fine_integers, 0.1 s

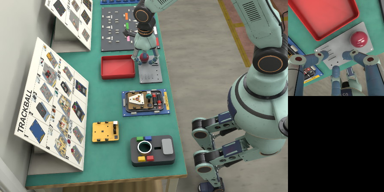R 417 -118 80, -1 0 -100, -80 -60 1, 33, tips 0 -26 145, 21 12 145, -21 12 145. Base. Camera 385 809 972, 3 -63 -78, -100 -5 1
41745,-11808,8033,28053,-14025,-77,3345,0,-2636,14517,2055,1196,14460,-2079,1208,14467,0,0,0

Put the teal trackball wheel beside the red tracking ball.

41124,-6965,8033,28083,-14047,-141,3437,0,-2436,14617,2237,1262,14690,-2079,1208,14667,-1,1,0
